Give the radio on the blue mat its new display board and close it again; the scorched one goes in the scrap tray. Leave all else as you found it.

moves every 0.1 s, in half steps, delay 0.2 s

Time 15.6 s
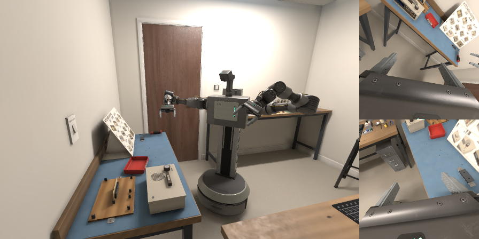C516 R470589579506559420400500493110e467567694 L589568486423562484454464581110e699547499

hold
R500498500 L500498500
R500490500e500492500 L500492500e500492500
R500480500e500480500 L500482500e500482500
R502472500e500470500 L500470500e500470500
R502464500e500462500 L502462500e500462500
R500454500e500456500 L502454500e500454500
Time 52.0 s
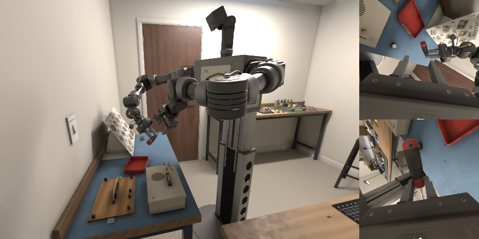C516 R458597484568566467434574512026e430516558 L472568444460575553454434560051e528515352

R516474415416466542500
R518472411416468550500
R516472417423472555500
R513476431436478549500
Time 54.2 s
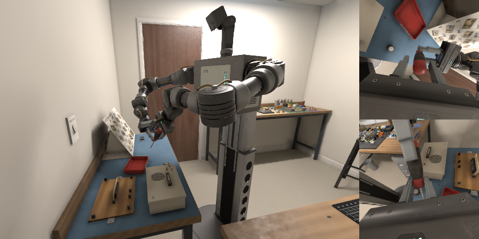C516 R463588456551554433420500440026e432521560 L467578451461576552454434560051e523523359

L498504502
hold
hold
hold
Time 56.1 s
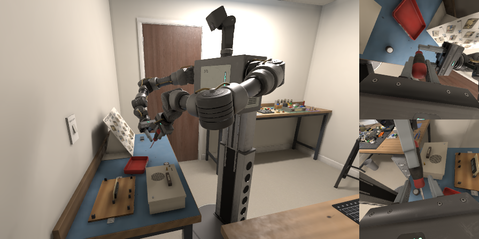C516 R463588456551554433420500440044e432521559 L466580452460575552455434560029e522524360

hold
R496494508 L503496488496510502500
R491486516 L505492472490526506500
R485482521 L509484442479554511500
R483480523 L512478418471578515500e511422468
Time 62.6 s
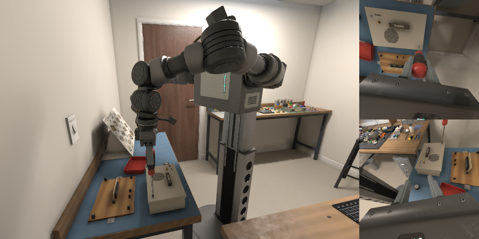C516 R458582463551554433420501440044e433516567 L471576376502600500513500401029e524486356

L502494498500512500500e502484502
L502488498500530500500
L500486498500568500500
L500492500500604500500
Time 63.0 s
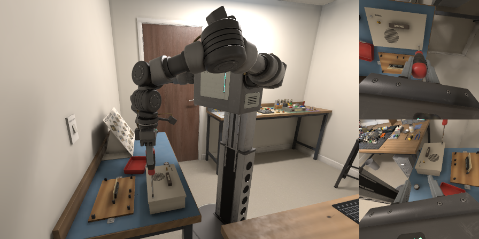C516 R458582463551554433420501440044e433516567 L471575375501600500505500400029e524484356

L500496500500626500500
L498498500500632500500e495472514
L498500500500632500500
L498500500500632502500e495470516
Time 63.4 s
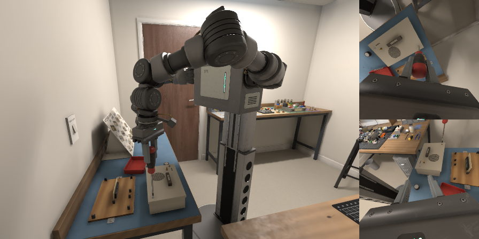C516 R458582463551554433420501440044e433516567 L471574375501600499443500418029e524481357

L500498500500632502500
L500498500500632500500e500482508
L500498502500632500500e500496502
L498500502500632500500e500500500
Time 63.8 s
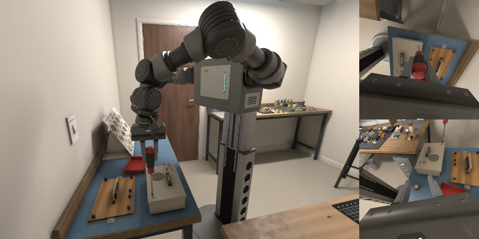C516 R458582463551554433420501440044e433516567 L471574375500600499400500494029e523475360

L498498502500632502500e502502496
L500500500500634500500
L502500502500634500500e502502496
L502498502500632500500
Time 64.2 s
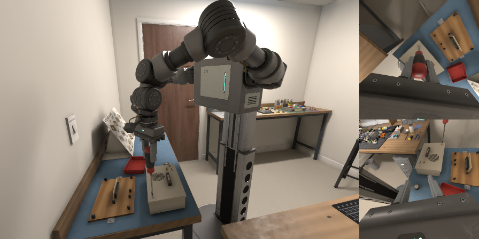C516 R458582463551554433420501440044e433516567 L470574376499600500441500581029e523474360

L502498502500630502500e502504496
L500498500500632502500e502504496
L502500500500632500500
L500500500500632500500e498504500
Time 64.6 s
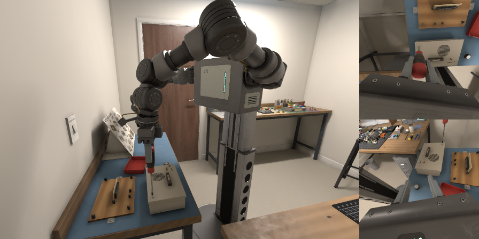C516 R458582463551554433420501440044e433516567 L471574376499600500526500596029e524474360

L502500502500632500500
L504500502500632500500e500504498
L502498500500632500500
L502500498500622500500
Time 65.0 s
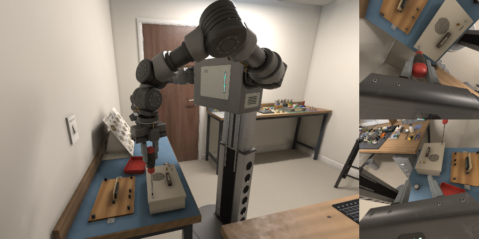C516 R458582463551554433420501440044e433516567 L471574376499600501592500539029e524474360

L502508500
L502516502500508500500
L500514500500442500500
L498508500502396500500
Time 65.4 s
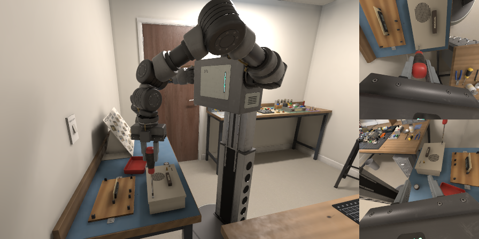C516 R458582463551554433420501440044e433516567 L471575376500600501599500487029e523472362

L498506500502372500500
L498506500502366502500
L498506500502366502500
L498506498502366502500
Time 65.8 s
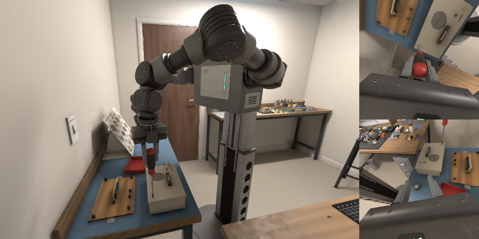C516 R458582463551554433420501440044e433516567 L471576376500600500579500561029e523479359

L498506498502366502500e505522488
L498506498502368502500
L498506498500366502500
L498506498500366502500e502516494
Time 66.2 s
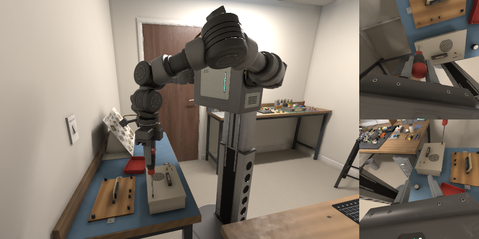C516 R458582463551554433420500440044e433516567 L471576376499600500513500599029e524482357

L498506498500366502500e500510498
L498506498500366502500e500502500
L500506498500364502500e500502500
L500506496500364502500e500500500
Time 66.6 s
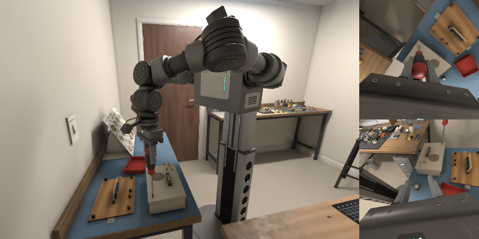C516 R458582464551554433420500440044e433516567 L471576376500600499423501564029e524485356

L500506496500366502500e502506496
L500506496500366502500e500500500
L500506498500366500500e500502500
L500506498500368500500e500500500
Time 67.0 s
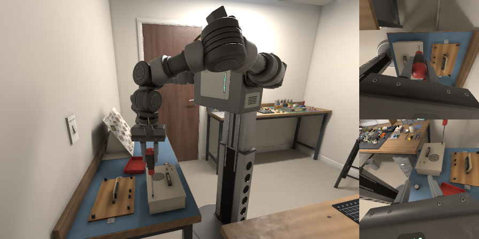C516 R458582464551554433420500440044e433516567 L471576376500600499402500479029e524485356

L500506498500368500500e500506498
L502506500500366500500e502500498
L502506500500364500500e502502498
L502506500500374500500e502500498
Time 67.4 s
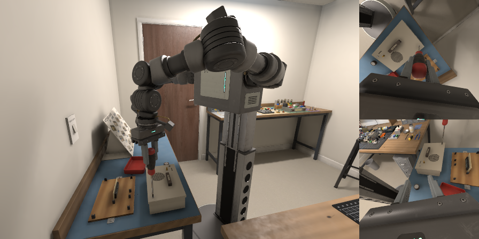C516 R458582464551554433420500440044e433516567 L471576376501600499455500411029e524484357

L500506500500416500500
L500506500500462500500
hold
hold
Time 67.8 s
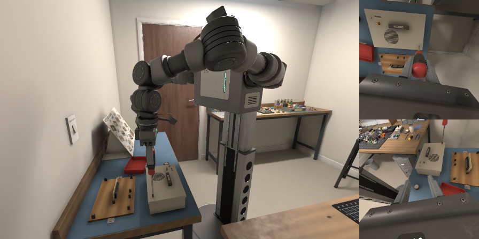C516 R458582464551554433420500440044e433516567 L471576376501600500511500401029e524484357

hold
L500498498500512500500
L500492498500528500500
L500490498500566500500
L500492498500604500500e500474508
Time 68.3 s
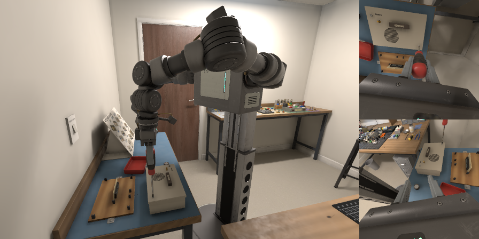C516 R458582463551554433420501440044e433516567 L471576376501600500508500400029e524484357

L500496500500626500500e497466514
L500498500500630500500
L500500500500630500500
L498500500500632500500
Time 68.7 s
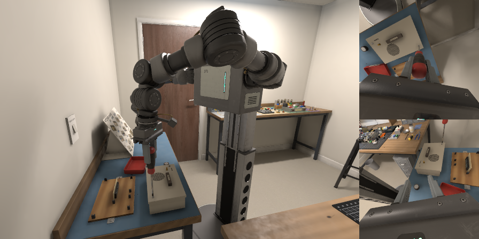C516 R458582463551554433420501440044e433516567 L471574375501600499442500418029e523478359

L498498500500632500500
L498498500500632500500e500490504
L500498500500634502500e504498496
L500500500500634502500e504502494
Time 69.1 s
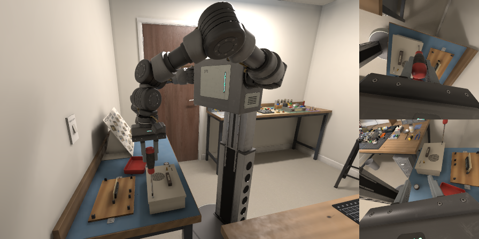C516 R458582463551554433420501440044e433516567 L471574375500600499400500493029e523474361

L500500500500630500500e502498498
L500500502500630500500e500502498
L500500504500630500500e502500498
L500500502500634500500e502502498
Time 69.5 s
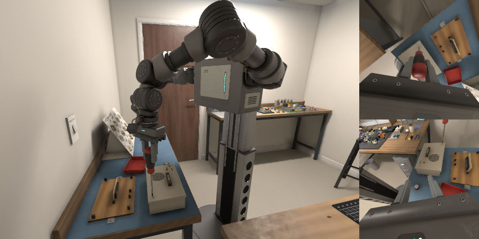C516 R458582463551554433420501440044e433516567 L470574375499600499432500574029e523475360

L500498502500632500500e502500498
L502498502500632500500e502500498
L502498502500632500500e500504498
L502500500500632500500
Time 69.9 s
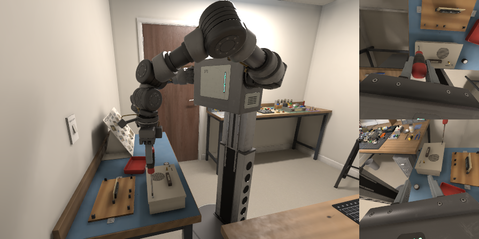C516 R458582463551554433420501440044e433516567 L470574376499600500505500600029e524475360

L502500500500632500500e500500500
L504500500500632500500
L502498500500632500500e500500500
L502498500500622500500
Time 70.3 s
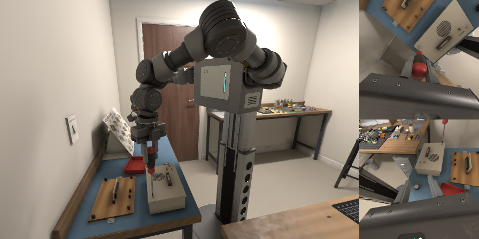C516 R458582463551554433420501440044e433516567 L471574376500600501581500559029e524475360

L502508500
L500514500500510500500
L500512500500442500500
L498506500502398500500
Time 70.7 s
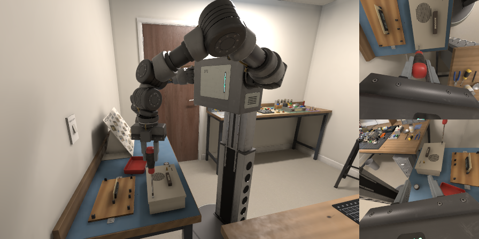C516 R458582463551554433420501440044e433516567 L471575376500600501599500488029e523475361

L498506500502374500500
L498506500502368500500
L498506500502366502500
L500506500502364502500e507526484
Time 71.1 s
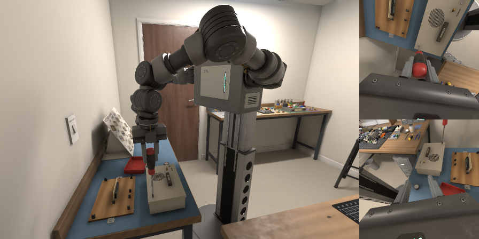C516 R458582464551554433420501440044e433516567 L471576376500600500591500542029e523478359

L498506498502366502500
L498506498502368502500
L498506498502364502500e502516494
L498506498500366502500
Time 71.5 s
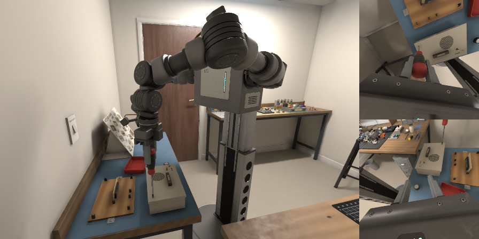C516 R458582463551554433420500440044e433516567 L471576376499600500524500597029e524483356

L498506498500364502500e500502500
L500506498500366502500e500506498
L500506498500368502500e500498500
L500506498500368502500e500502500
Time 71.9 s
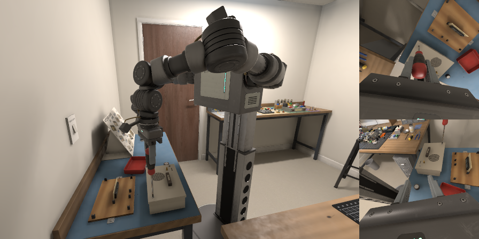C516 R458582464551554433420501440044e433516567 L471576376500600499430500571029e524485356

L500506496500364500500e498502502
L500506498500366500500e500502500
L500506498500364500500e500500500
L502506498500366500500e500502500
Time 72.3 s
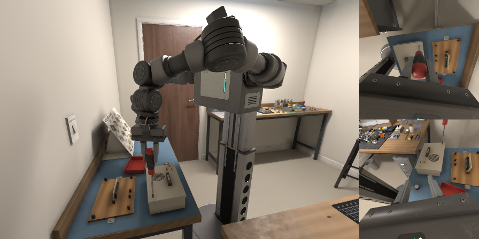C516 R458582464551554433420501440044e433516567 L471576376500600499400500502029e524485356

L502506498500366500500e500500500
L502506498500366500500e500506498
L502506500500366500500e500500500
L502506500500372500500
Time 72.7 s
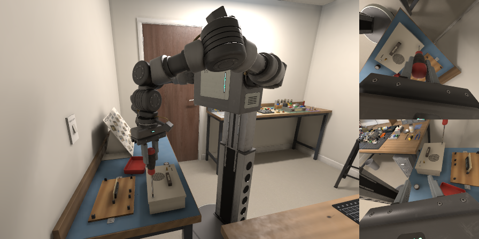C516 R458582464551554433420501440044e433516567 L471576376501600499436500423029e524484357

L502506500500414500500
L500506500500462500500
L500506498
hold
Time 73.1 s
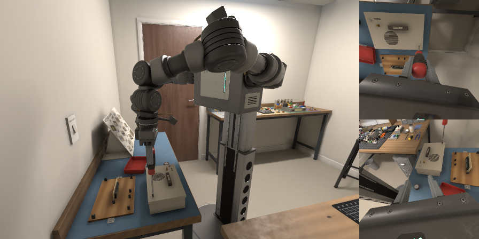C516 R458582464551554433420501440044e433516567 L471575376501600500511500401029e524485356

L500506498500498500500
L500502498500504500500
L500494498500514500500
L500490498500546500500
L500492498500586500500e500472508
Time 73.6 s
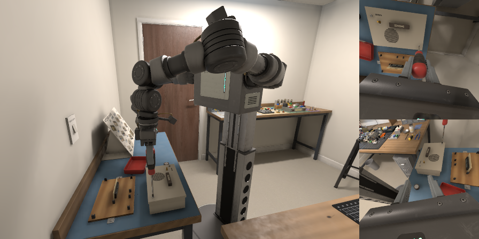C516 R458582464551554433420501440044e433516567 L471575376501600500511500401029e524486356

L500496500500618500500e497468512
L500498500500630500500
L498498500500630500500
L498500500500630500500e497470514
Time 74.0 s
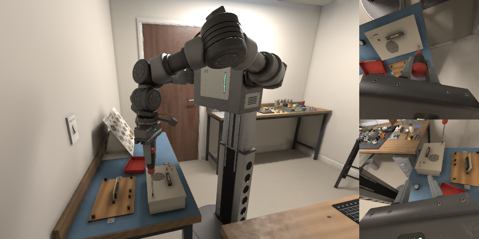C516 R458582463551554433420501440044e433516567 L471575375501600500462500408029e524481357

L498498500500630502500
L500498500500632502500e500480508
L500498502500632500500
L500500502498632500500e500500500
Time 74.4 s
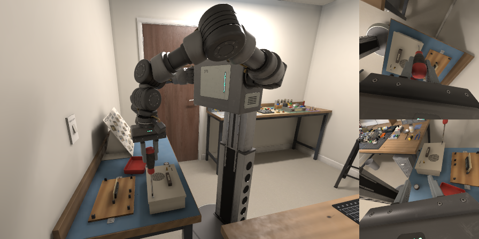C516 R458582463551554433420501440044e433516567 L471574375500600499404500471029e523476360

L500500502498634500500
L500500500500632500500e504502494
L500498500500632500500e504502494
L500498502502630500500
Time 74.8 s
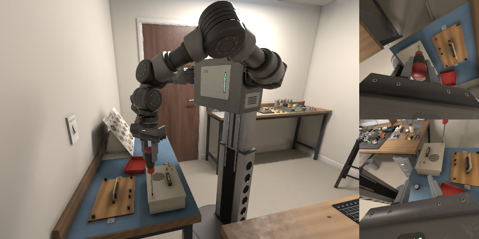C516 R458582463551554433420501440044e433516567 L470574376499600499418500557029e523475361

L502500502500632500500e502504496
L502500502500632500500
L502500502500632500500e502504496
L500498500500632500500e500500500
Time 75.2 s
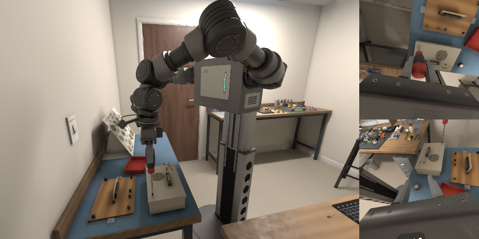C516 R458582463551554433420501440044e433516567 L470574376499600500505500600029e524475360

L502498500500632500500e500502498
L502500500500632500500e500500500
L504500500500630500500
L502500500500632500500
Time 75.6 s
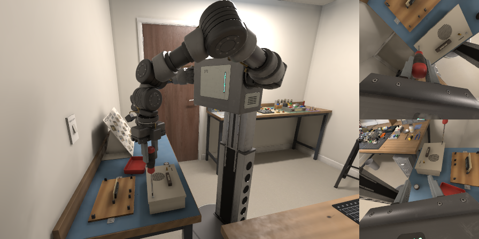C516 R458582463551554433420501440044e433516567 L471574376499600501574500567029e524475360

L500502500500598500500
L500510500500542500500
L500512500500472500500
L500508500500416500500
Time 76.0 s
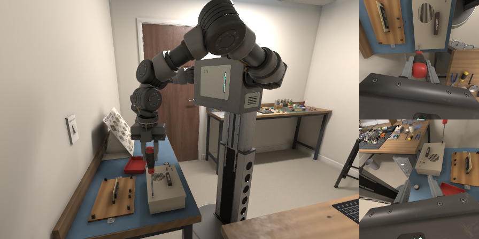C516 R458582463551554433420501440044e433516567 L471575376500600501599500487029e523473362

L500506500502382500500
L500506500502368502500
L498506500502366502500
L498506500502366502500
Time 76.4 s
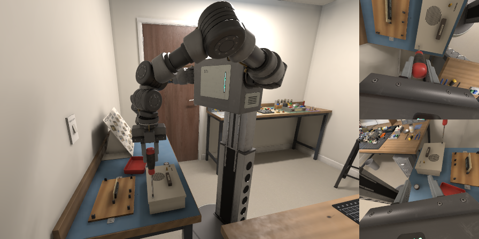C516 R458582463551554433420501440044e433516567 L471575376500600501591500542029e524477359

L498506498502366502500
L498506498502368502500e505524488
L498506498502366502500
L498506498502366502500
